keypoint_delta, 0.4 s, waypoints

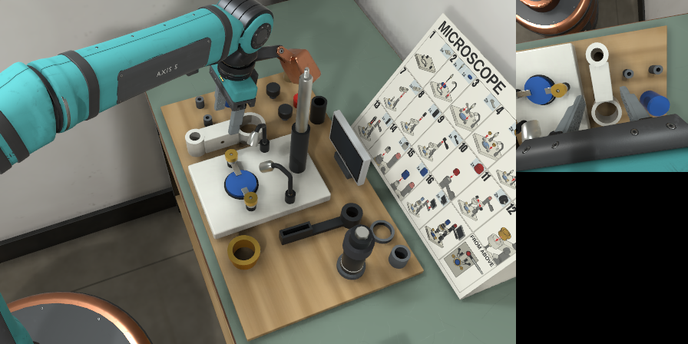R -69 775 680, -17 98 -7, -43 -1 90, 60. Camera 864, -1 82 57, 100 1 0

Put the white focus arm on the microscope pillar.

R502507501490499496500500501
